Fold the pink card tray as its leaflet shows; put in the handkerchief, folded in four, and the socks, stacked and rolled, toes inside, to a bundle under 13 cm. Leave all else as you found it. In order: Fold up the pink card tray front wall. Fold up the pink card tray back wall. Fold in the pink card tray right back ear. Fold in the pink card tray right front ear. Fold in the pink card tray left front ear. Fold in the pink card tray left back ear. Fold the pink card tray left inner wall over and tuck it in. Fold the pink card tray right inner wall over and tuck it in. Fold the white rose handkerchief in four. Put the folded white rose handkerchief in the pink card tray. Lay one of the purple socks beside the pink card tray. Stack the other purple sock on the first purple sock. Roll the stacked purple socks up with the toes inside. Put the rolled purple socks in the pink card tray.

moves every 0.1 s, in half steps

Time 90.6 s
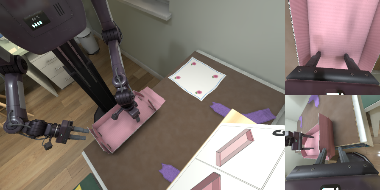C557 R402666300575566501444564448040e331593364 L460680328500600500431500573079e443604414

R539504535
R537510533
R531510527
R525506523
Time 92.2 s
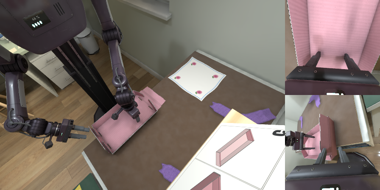C557 R401665299575566502444564448040e331592365 L460680328500600500431500573079e443604414

R461514463e485508463
R465520467e487506464
R471524471e493506466
R479524477
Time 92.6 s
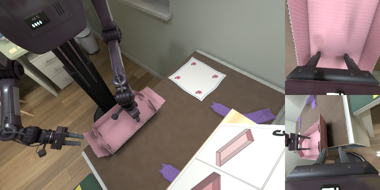C557 R395669293575566502444564448040e329594357 L460680328500600500431500573079e443604414

R488518486
R494510494
hold
hold
hold
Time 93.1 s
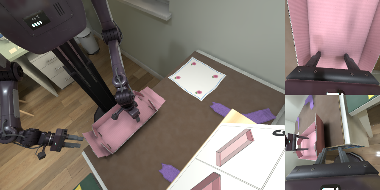C557 R393672291575566501444564448040e328594355 L460680328500600500431500573079e443604414

hold
hold
R502502500
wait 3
L502488502500500500516
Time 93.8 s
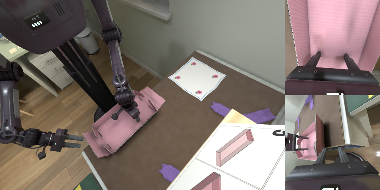C557 R393672291575566501444564448040e328594355 L460680328500600500431500573079e443604414

L500460502500500500526
L498448502
L492456510500500500530
L481458517
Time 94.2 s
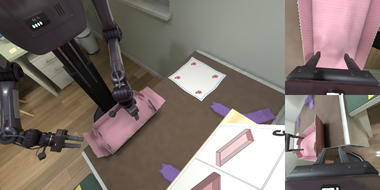C557 R393672290575566502444564448040e328594355 L459671329500600500431500573080e442604417

R500500502 L475458523
L467468529
L461480535
L459498539
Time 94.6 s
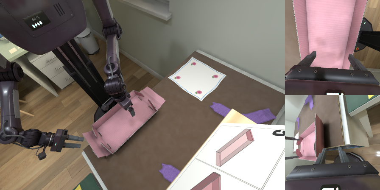C557 R393672290575566502444564448040e328594355 L452664335500600500431500573110e442603424

L463514537
L473526525
L485532516
L494536508
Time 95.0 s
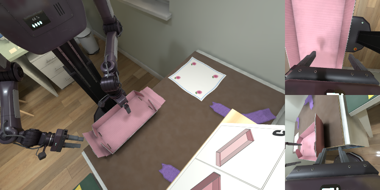C557 R393672291575566502444564448040e328594354 L446668340500600500431500573110e442602430

L498540504
L500540502
L502538502
L500528502
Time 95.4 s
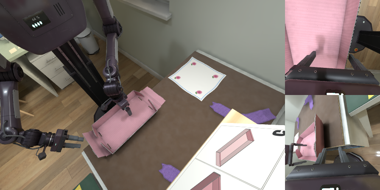C557 R393672290575566502444564448040e328594354 L446678341500600500431500573110e442603428

L500518502
L500514502
L500514502498502500495e490500496
L502514500e490502494
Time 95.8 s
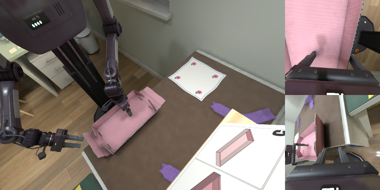C557 R393672291575566501444564448040e328594354 L446681340501600499431502573109e441603428

L504512498502500502490
L506512496
L506512496504502504485
L502512500
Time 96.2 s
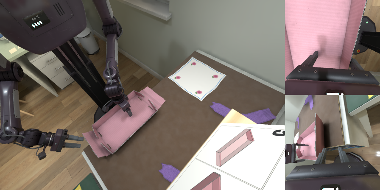C557 R393672291575566501444564448040e328594354 L447681339502600498431503572095e442603427

L500512502504502504494
L502512500
L502512502504502504494
L502512500
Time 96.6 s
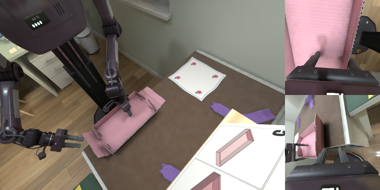C557 R393672291575566501444564448040e328594354 L448681338501600498431503573082e441603426

L502512500504502504494
hold
L502512500
hold
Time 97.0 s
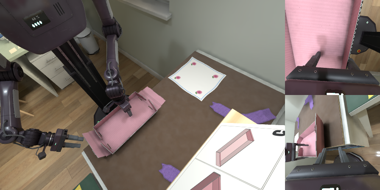C557 R393672291575566501444564448040e328594354 L448681338501600498431503573079e441603426

hold
R512488508 L502512500506500504500
R521478517 L502514500508500506500
R527476523 L502514500508502508500
